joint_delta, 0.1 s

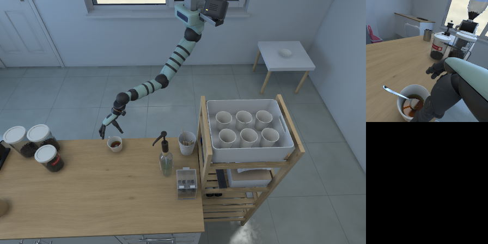R joints 80 48 61 -4 -63 36, 180 -757 984, 38 -15 -91, -24 -97 6, 96, tips 15 -12 123, 26 106 124, 5 103 125, -15 99 124, -38 95 106. Torso joints 266. Base. Camera 1088 -899 2142, -49 38 -78, 59 80 1

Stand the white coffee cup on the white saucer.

R500500498501501499500t500500500i500500500m500503500r499507499l499506497 B500500500
